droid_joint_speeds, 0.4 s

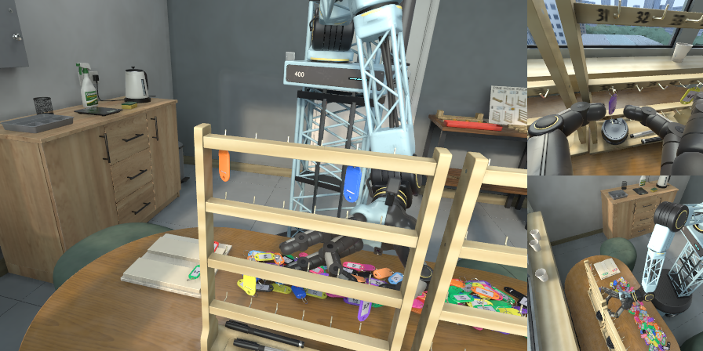R joints -24 69 15 101 29 -67 72, 814 390 904, 94 10 -33, 10 -99 0, 26, tips 0 -26 158, 30 125 157, 0 23 160, -30 125 157. Torso joints 647. Camera 1211 454 1227, -79 -49 -37, -54 84 4

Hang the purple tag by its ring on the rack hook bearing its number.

[0.01, 0.01, -0.01, -0.03, 0.03, -0.02, -0.01, 0.83, 0.000, 0.000, 0.000, 0.000, 0.000, 0.000, 0.000, 0.000, 0.000, 0.000, 0.000, 0.000, 0.000]
